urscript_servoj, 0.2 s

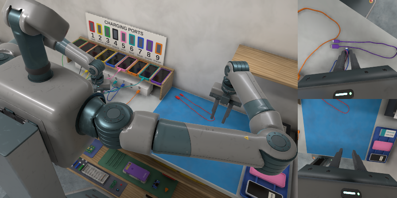R joints 97 77 -92 111 93 -93 35, 499 -489 1098, 0 0 -100, -1 -100 0, 40. L joints 81 37 -112 118 70 -70 -57, 479 162 868, -1 0 -100, -60 80 0, 19. Torso joints 808. Base. Camera -280 -501 1839, 66 31 -68, 47 -88 6
servoj([1.6865, 1.3407, -1.6101, 1.9370, 1.6174, -1.6306, 0.6030]) # right
rq_move(176) # right
servoj([1.4087, 0.6453, -1.9474, 2.0570, 1.2192, -1.2234, -0.9944]) # left
rq_move(217) # left
set_torso([0.808])
set_base([0.000, 0.000, 0.0000])

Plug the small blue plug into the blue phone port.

servoj([1.6863, 1.3396, -1.6102, 1.9351, 1.6176, -1.6307, 0.6022]) # right
servoj([1.4057, 0.6439, -1.9491, 2.0535, 1.2164, -1.2223, -0.9950]) # left
rq_move(233) # left
set_base([0.000, 0.000, -0.0002])
